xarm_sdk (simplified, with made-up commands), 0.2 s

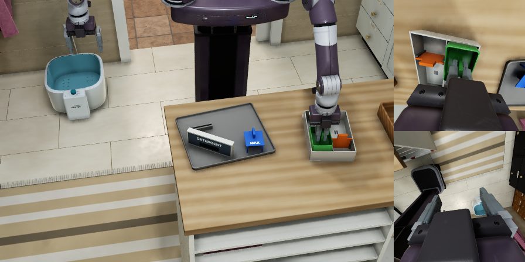R 204 -513 230, 0 0 -100, 0 -100 0, 94. L 550 283 70, 3 3 -100, -8 -100 -4, 11. Base. Camera 1766 -180 1361, -70 2 -71, 6 100 -2
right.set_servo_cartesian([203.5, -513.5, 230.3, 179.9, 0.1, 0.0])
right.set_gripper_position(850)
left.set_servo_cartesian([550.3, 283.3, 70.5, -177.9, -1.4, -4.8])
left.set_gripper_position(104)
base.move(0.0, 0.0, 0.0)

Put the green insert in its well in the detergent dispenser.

right.set_servo_cartesian([203.5, -513.3, 230.4, 179.8, 0.0, 0.0])
left.set_servo_cartesian([550.5, 284.4, 54.6, -178.7, -1.1, -4.8])
left.set_gripper_position(3)
base.move(-0.1, 0.1, 0.0)
